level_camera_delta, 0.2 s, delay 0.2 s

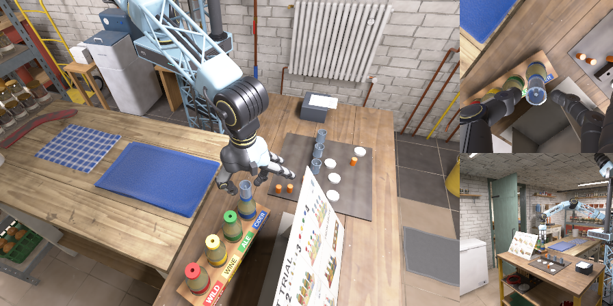R -3 575 402, 0 100 0, 94 0 35, 48, tips 0 -36 176, 30 123 159, 0 35 178, -30 125 157. Base. Camera 776, -6 74 67, 100 8 0

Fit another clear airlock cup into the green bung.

R508429510500520500501t500499500i500502498m500501500r500500500 B500500500
